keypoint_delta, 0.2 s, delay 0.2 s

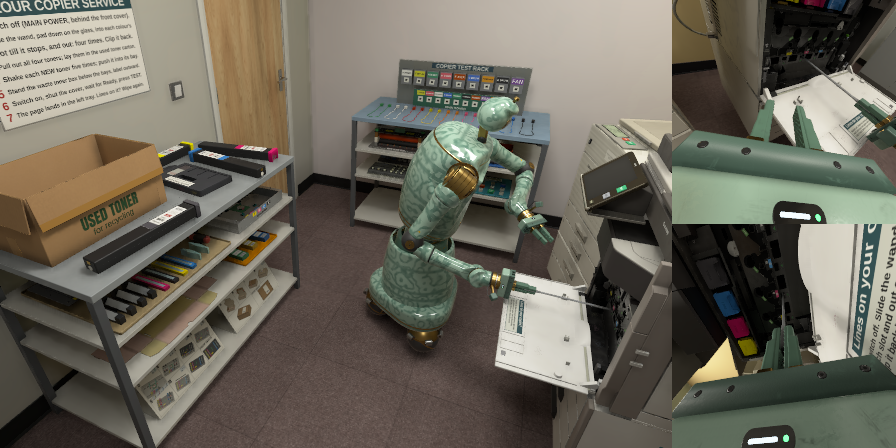R 754 1029 1255, 91 2 -40, -2 100 1, 4. L 897 954 1494, 42 35 -84, -89 0 -45, 28. Base. Camera 1629, 0 50 86, 100 0 0

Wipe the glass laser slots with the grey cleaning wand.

R462497517501513500500504500 L500500500 B500500500
